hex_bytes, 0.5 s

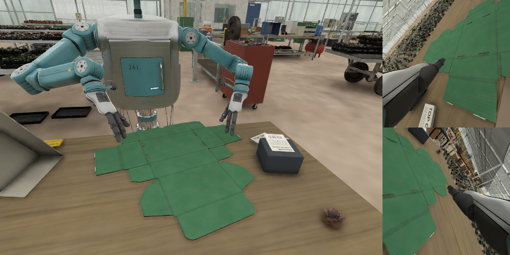R -274 353 566, -11 97 -22, 71 -7 -70, 29, tips 55 104 74, 27 143 97, 4 153 102. L 192 408 766, 3 100 8, 28 -9 96, 28, tips 56 -104 74, 26 -141 101, 4 -153 102. Base. Camera 1287, 2 49 87, 100 -3 0

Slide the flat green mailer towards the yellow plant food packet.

94A80E98E99EA289ACB08800800800800800800800800800800800800800800800B48800800800800800800800800800800800800
